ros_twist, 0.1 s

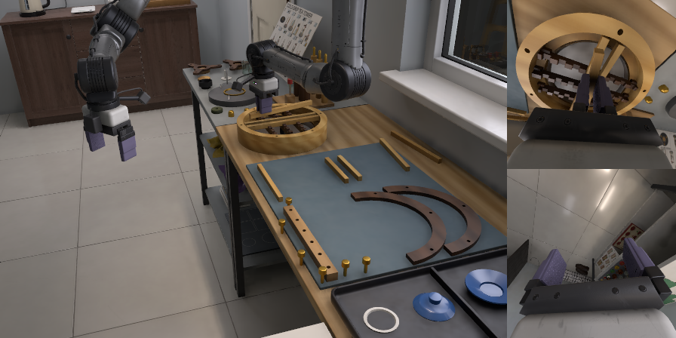R 558 -85 198, 0 0 -100, 0 100 0, 94. L -11 -47 111, 0 0 -100, -47 -88 0, 11. Base. Camera 1213 772 669, -72 -51 -46, -56 83 -4

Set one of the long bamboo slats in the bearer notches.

right_twist: {linear: {x: 0.000, y: 0.000, z: 0.000}, angular: {x: 0.00, y: 0.00, z: 0.00}}
right_gripper: {position: 0.094}
left_twist: {linear: {x: -0.089, y: -0.109, z: -0.028}, angular: {x: 0.00, y: -0.04, z: -0.54}}
left_gripper: {position: 0.000}
cmd_vel: {linear: {x: 0.000, y: 0.000}, angular: {z: 0.00}}
